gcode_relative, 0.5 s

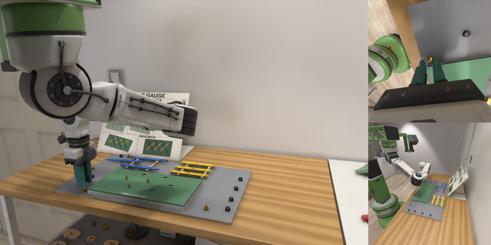R 565 212 48, 0 0 -100, 100 7 0, 20. Base. Camera -76 -484 461, 87 43 -25, 44 -90 -4

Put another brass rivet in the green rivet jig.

G91 G1 X-1.3 Y-1.3 Z-14.3
